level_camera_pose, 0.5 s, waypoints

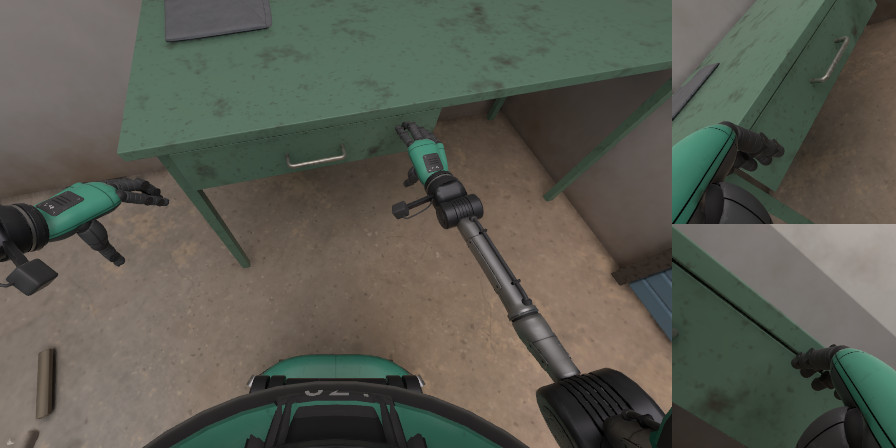R 162 534 480, -15 75 64, -17 -66 73, 96, tips 15 -13 122, 20 118 118, 5 119 121, -12 112 120, -29 104 102. L -328 430 234, 8 99 15, -41 17 -89, 96, tips 15 12 123, 21 -104 125, 4 -106 125, -13 -107 121, -28 -105 102. Base. Head 0 52. Camera 1253, 0 87 49, 100 0 0
R541634370485575564483434573096t500500500i500500500m500500500r500500500l500500500 L418608308508599515459517411096t500500500i500500500m500500500r500500500l500500500 B500500500 E500500

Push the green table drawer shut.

R546626354488582556484443580096i501488506m499488504r499495501 L418608308508598516459518411096t500500501i500499500 B499500500
